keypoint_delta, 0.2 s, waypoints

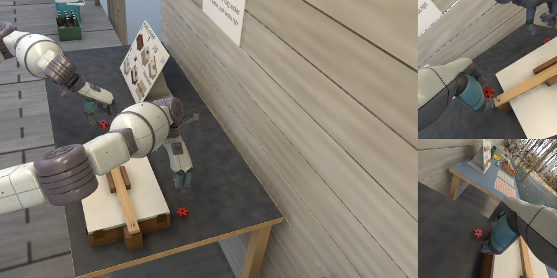R -25 934 931, 1 100 -1, 30 -1 -95, 34, tips 21 20 153, 21 96 155, 9 54 93. L -327 874 1169, 0 100 0, -93 0 -38, 17, tips 22 -32 153, 23 -82 155, 9 -56 78. Base. Camera 1050, 5 62 78, 100 -7 0

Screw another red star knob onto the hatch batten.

R503518492504501496498501504t500500500i500499500m500500500 L500500500514500505486500494t502487497i502513497m500500500 B500500500
